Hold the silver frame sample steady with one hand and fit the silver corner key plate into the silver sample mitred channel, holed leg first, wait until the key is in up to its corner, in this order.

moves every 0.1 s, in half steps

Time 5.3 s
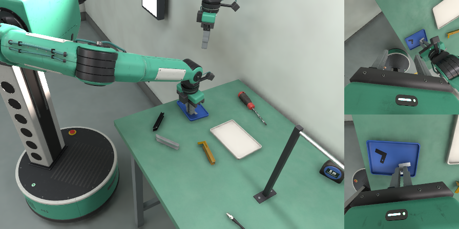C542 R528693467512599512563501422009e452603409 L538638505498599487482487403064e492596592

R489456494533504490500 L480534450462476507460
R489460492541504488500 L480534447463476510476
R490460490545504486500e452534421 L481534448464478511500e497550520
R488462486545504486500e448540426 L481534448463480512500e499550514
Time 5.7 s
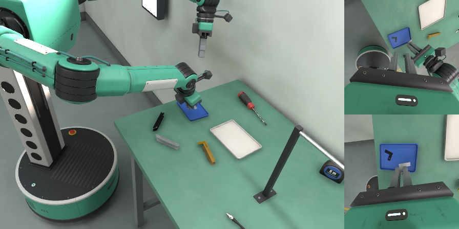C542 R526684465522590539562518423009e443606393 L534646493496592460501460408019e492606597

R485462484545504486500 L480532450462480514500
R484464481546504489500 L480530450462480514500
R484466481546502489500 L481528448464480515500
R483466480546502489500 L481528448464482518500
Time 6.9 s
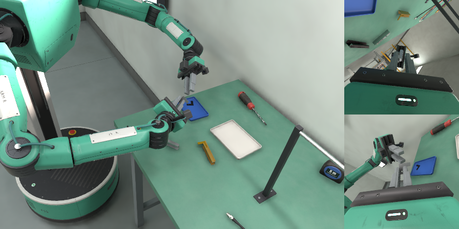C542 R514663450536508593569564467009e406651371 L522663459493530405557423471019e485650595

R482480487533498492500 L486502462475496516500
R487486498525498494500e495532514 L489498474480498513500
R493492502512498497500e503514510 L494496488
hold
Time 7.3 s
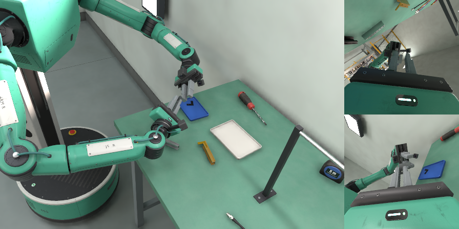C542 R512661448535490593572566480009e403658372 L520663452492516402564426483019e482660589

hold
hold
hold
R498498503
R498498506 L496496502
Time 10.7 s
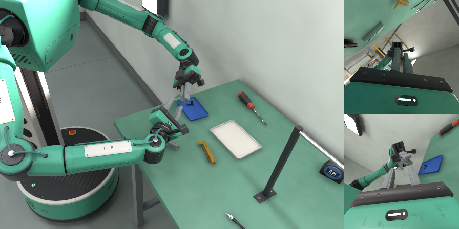C542 R510661442531497595566572481042e402654370 L518663450492522403554419477009e483658587

R487506450477486540500 L462506557522518441500
R490510443474484545500 L438508546525524436500
R496510439472486547500 L424510525526530435500
R503514440471488548500 L420512507525534436500
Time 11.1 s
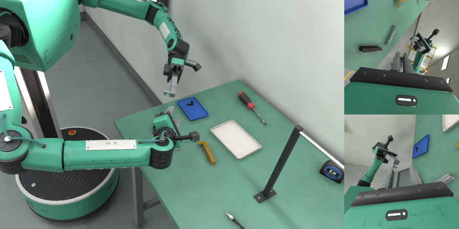C542 R509664429517524595541587471042e406640366 L504666458490543410504410456009e486647598

R509516442468492549500 L418512496524536438500e522444487
R518518446467494548500 L420514487524540441500
R527520450466496545500 L419514482523544442500
R535524456465498544500 L424516475524546445500
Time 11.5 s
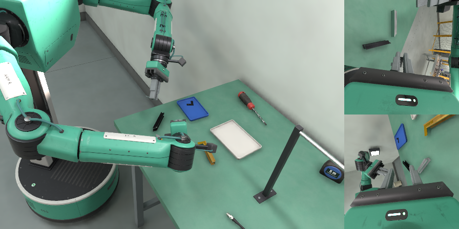C542 R514669416501550587510586450042e419629371 L487670455488563423450429450009e490636592

R541528466462502544500 L427518470524548448500
R544530475460504540500 L434520465523550452500e518452413
R544532485460504537500 L442524461521552456500
R537534500459506534500 L454526455521554458500
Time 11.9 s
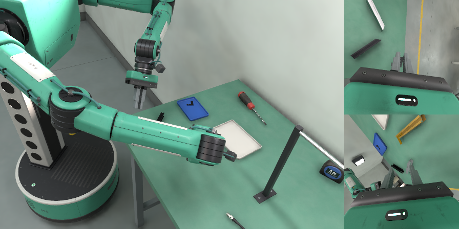C542 R523676409484570569483567428042e439623388 L474675446487579440413462468009e494626574

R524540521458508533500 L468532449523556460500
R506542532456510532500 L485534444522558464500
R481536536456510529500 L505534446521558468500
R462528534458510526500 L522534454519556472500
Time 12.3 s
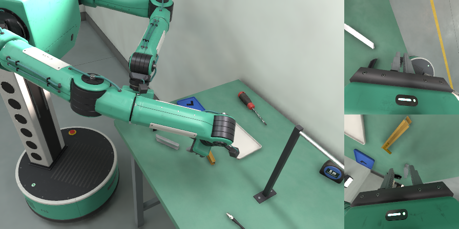C542 R523684415470584546464534413042e448621401 L473683434487591460401489507009e492622550

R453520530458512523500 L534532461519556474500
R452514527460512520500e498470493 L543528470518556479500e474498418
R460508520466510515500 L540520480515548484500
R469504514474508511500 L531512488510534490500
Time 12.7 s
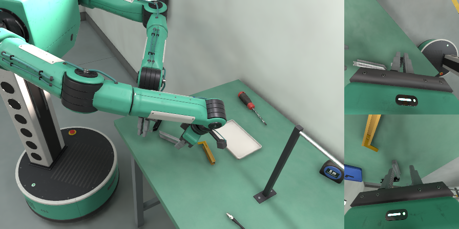C542 R515687419462589524454504411042e446614397 L481689427488596477410499543009e487621534

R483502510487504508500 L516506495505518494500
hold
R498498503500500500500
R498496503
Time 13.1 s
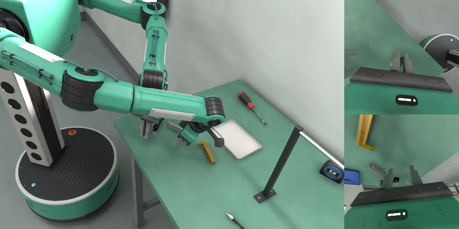C542 R513688420460589522453500412042e446613397 L483690427489597479412500547009e485622531

hold
R501496506500500500496 L499496504
R512496524 L512490521500504500500
R526496549 L523484542500508500500
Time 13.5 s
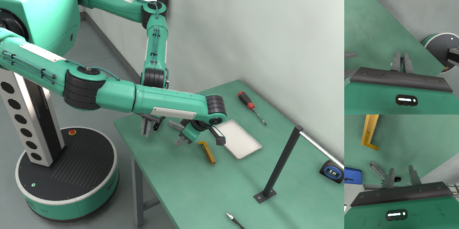C542 R516687423460589522453500412038e447613399 L484689429488597479413500549009e486621533

R539494572 L538484566500512500500
R544494581500498500500 L545488576500516500500e522498564
R536496569 L539492564499512502500e517496550
R524496548 L526496545502508501500
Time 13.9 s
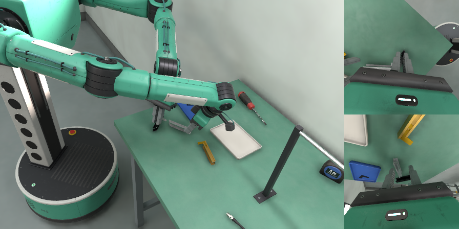C542 R525686438459589521453500412038e455617415 L494687444486597479418500557009e491620546

R509496522 L509498522
hold
R496498499 L499498502500500500500
hold
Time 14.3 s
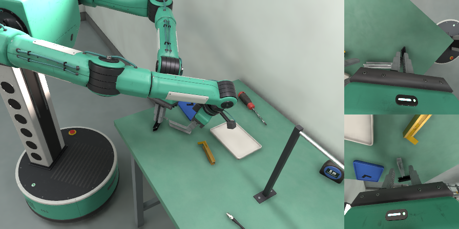C542 R526686439460589522453500412038e457618419 L494687445486597480419500558009e491620548

hold
hold
hold
hold
R493496500
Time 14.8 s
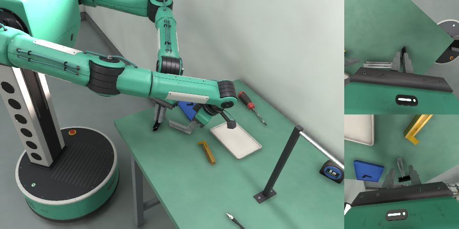C542 R526686439460589521453500412038e457618419 L494687445486597480419500558009e491620548

hold
hold
hold
R496508505498500499490
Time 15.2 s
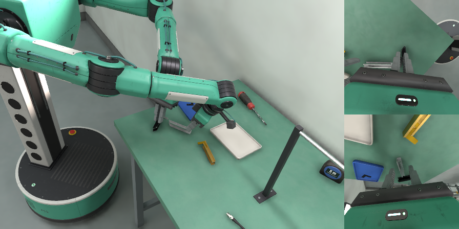C542 R526686439460589522453500412038e456617418 L494687445486597480419500558009e491620548

R494518508
R493526510500500500500
R492530507
R494526505
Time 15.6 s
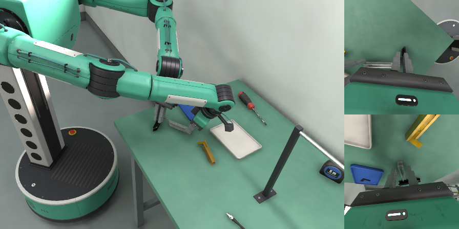C542 R525692441460589521453500412028e457620419 L494687445486597480419500558009e491620548

R496518502
R496508502
hold
hold
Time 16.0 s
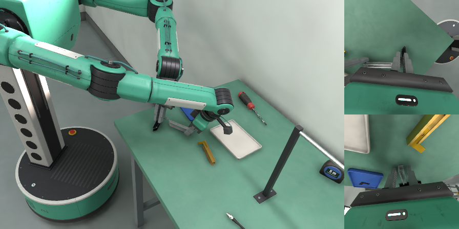C542 R525695441460589521453500412028e457622419 L494687445486597480419500558009e491620548

hold
R497496500500500500472
hold
hold
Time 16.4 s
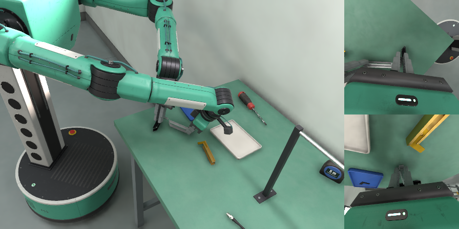C542 R525695441460589521453500412013e457622420 L494687445486597480419500558009e491620548

hold
hold
R496498502
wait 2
R491492488500502500500 L495498494
R487486470500506500500 L490498483
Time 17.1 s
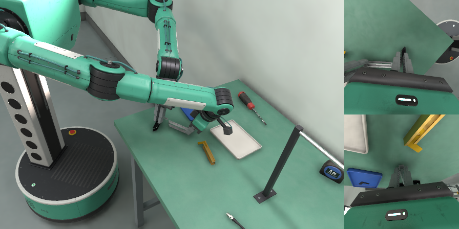C542 R524694439460589522452500412012e456622418 L494687444485597480419500558009e491620547

R482488451500508500500 L486500475
R477494440500510500500 L484502471498498499500
R477498440500510500500 L486502469
R480500447500508500500 L484502471500498500500
